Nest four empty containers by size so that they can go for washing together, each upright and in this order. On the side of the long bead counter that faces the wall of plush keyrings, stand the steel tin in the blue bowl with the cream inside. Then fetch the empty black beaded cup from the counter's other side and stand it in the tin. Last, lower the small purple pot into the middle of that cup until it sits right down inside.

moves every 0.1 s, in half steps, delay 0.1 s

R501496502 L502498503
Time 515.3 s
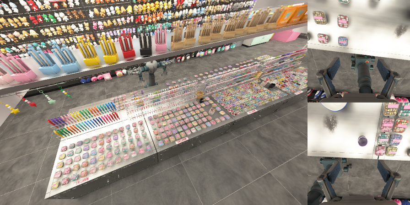C547 R413810673500600500411500455096e347772717 L527798715500600501410501456096e579754776

R518502499 L511504512
R543510494496498498500e524492474 L527516526
R569516488494496497500 L544530540
R589522483494496497500 L555538551498500501500
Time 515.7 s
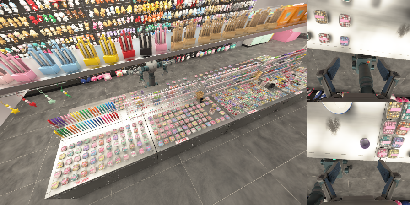C547 R419812672501600499411501454096e349771715 L531801718501600501410501456096e582755778

R599524480493496495500 L561542557
R599526480491496496500 L563544558
R597526481490498494500 L561542557e536534562
R599526480492498493500e577480458 L557540555e532528564
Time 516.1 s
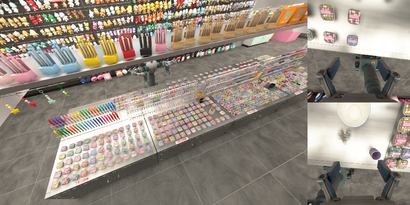C547 R440818667503600494412500452096e362766705 L545811731500600500410500457096e592763793

R598526478492496493500e583482459 L548532544
R596524479492496493500 L534522531
R596526479492496493500 L520512519
R598526478493496495500 L509504511
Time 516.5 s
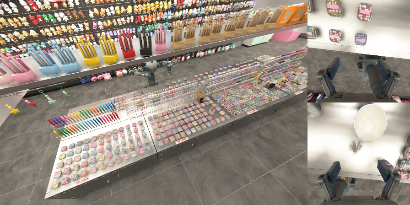C547 R462825663507599488414500450096e379762696 L554818739500600500410500456096e598769806

R598526478493496495500
R596526479492496493500e593508477 L499498503
R596526479492496493500
R596526479492496493500
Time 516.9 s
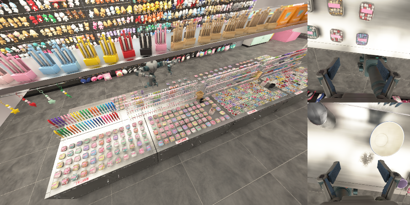C547 R484832658511598484415500447096e399763690 L555818740500600500410500457096e598770807

R596528479490496494500
R595526477490496494500
R595526477492498493500e598530501
R595526477492498493500e599534508
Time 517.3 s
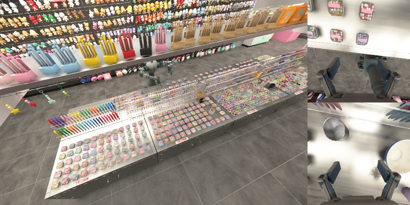C547 R505838653514597479417500444096e419769688 L555818740500600500410500456096e598769807

R594526478490496494500e598540513
R591526478491496496500e598546522
R575520482493498495500e587542523
R552514486494498494500
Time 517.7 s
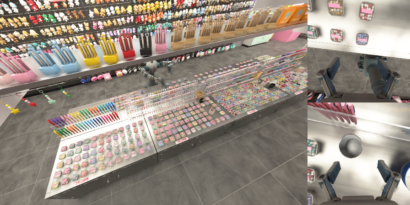C547 R527845649518595475419500442096e440776691 L555818740500600500410500456096e598770807

R529506490495498496500
R511500496
R502496499
hold
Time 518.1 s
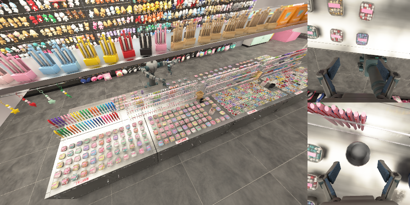C547 R533847647520594473419500441096e449781694 L555818740500600500410500456096e598769807

R497496499
hold
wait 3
R497494502
R495492503 L497494502
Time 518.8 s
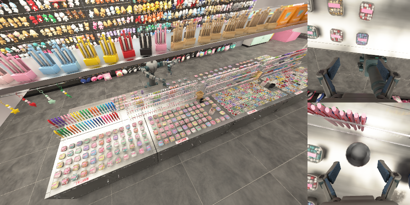C547 R533847647520594473419500441096e449781694 L555818740500600500410500456096e598769807

R493492504
hold
hold
R500500500
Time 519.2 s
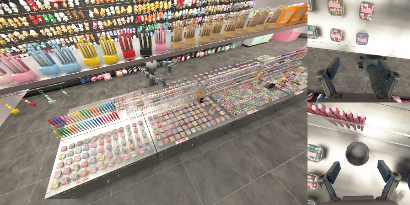C547 R533846647520594472419500441096e448780694 L555818740500600500410500456096e598769807

R507516489 L497496502
R516534479
R514548480
R507552489
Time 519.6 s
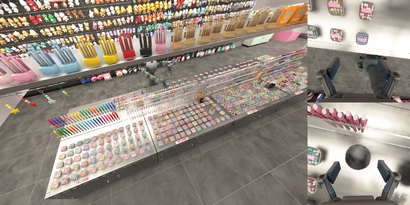C547 R535850645520594473419500441096e453785696 L554818740500600500410500456096e598769807

R500546496
R497534502
R497520502
R497506502
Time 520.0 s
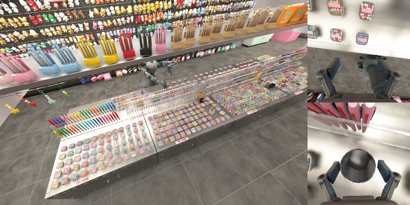C547 R537861643520594473419500441096e457793698 L555818740500600500410500456096e598769807

hold
hold
hold
R495496503500500500479
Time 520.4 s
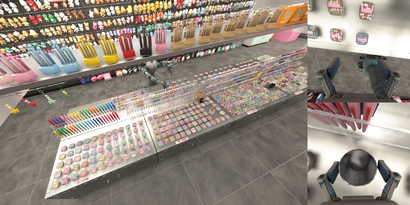C547 R537862643520594472419500441096e457794699 L555818740500600500410500456096e598769807

hold
hold
hold
hold
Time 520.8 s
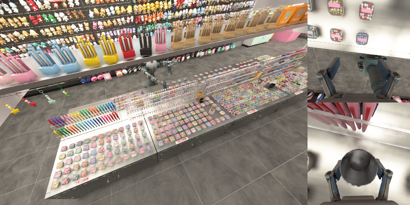C547 R537862643520594472419500441079e457794699 L555818740500600500410500456096e598769807

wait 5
R496496505
hold
hold
R496468505
R494438506e498464497
R491412508
R486402508
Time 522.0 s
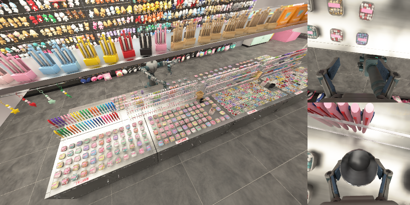C547 R536856643520594472419500441079e456789697 L555818740500600500410500456096e598769807

R460414502
R432436498
R412462491e417466472
R401484488500500500500e412478475
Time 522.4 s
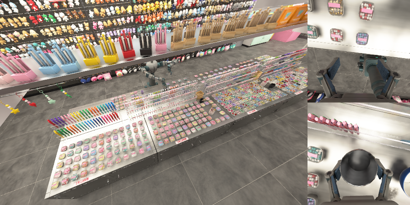C547 R528839643520594472419500441079e444777693 L555818740500600500410500456096e598769807

R397496486e409492479
R397498486e415494484
R397500486e416496491
R395496487500500500500e416496495 L498496501
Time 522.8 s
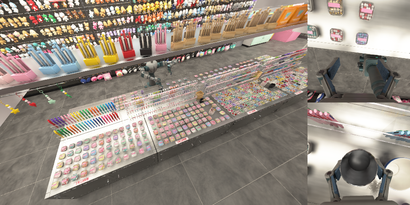C547 R507838640520594472419500441079e422772688 L554818740500600500410500456096e598770807

R395496487
R397498486
R398500487
R398498487e426504512
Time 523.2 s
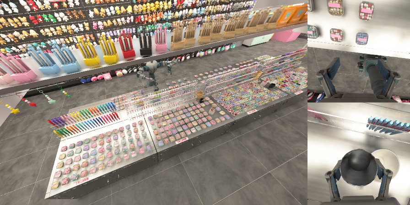C547 R484838637520594472419500441079e402771688 L554818740500600500410500456096e598769807

R405500488
R418504490
R446516494
R476524498
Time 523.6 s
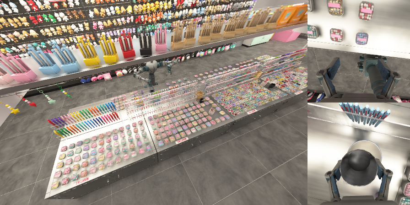C547 R464839634520594472419500441079e385772691 L554818740500600500410500456096e598769807

R494518501
R498506501
hold
hold
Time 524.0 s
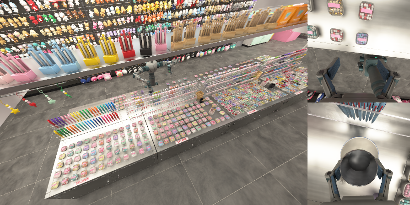C547 R461843633520594473419500441079e383774691 L554818740500600500410500456096e598769807

hold
hold
hold
R504496502
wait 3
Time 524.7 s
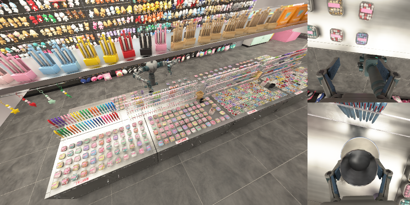C547 R461843633520594473419500441079e383774691 L554818740500600500410500456096e598769807

R502522496
R506546490
R505556493e524524489
R501550497e518520492
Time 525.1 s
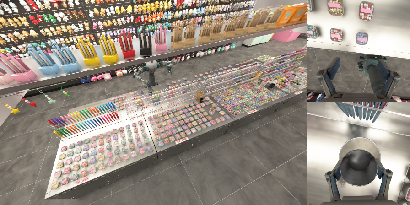C547 R462848632520594473419500441079e385777690 L554818740500600500410500456096e598769807

R499536503
R499522503
R499510503
R499502503500500500517
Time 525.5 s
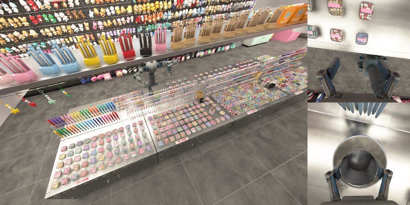C547 R462858631520594473419500441079e387780689 L554818740500600500410500456096e598769807

R499498503
hold
hold
R499492503
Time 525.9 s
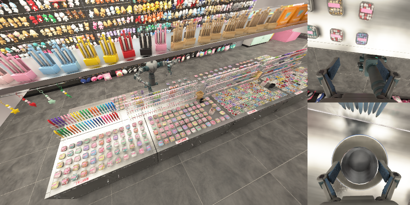C547 R462859631520594473419500441096e387781689 L554818740500600500410500456096e598769807

R497470506
R495446512
R491430528501502502500
R488424546505504504500e484460512
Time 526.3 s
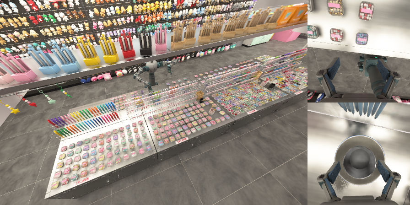C547 R462853632520594473419500441096e385779690 L554818740500600500410500456096e598769807

R488432567510504506500
R487444581514506508500
R485452587514508508500
R486454589514508508500
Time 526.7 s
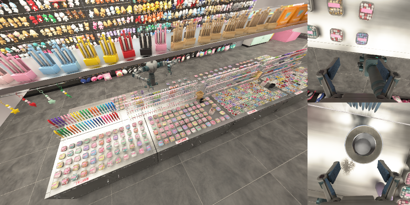C547 R459839646515596478417500444096e379771694 L554818740500600500410500456096e598770807

R486454589515506510500e491472512
R485456590515506510500e493474511
R486456591515508510500e493476511
R486454591516508507500e494480510
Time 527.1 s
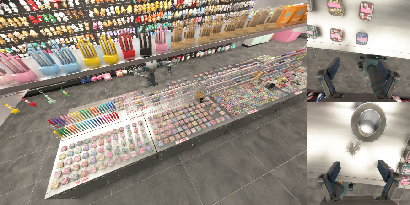C547 R455830665508599486414500449096e374765697 L554818740500600500410500456096e598769807

R485456587516508507500e493480511
R487458581514506508500e499476510
R491466565511504507500
R494476545510504506500
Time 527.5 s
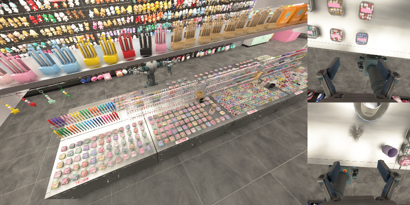C547 R452820683502600496411500454096e371760701 L554818740500600500410500456096e598770807

R496488525
R497494511
hold
hold
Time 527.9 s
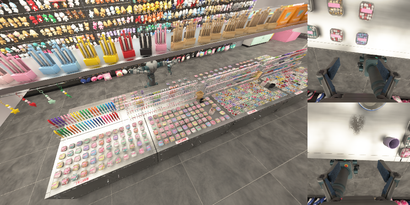C547 R451817689500600500410500456096e371759701 L554818740500600500410500456096e598770807

hold
B500499500
B499496500
B499491500
B498485500
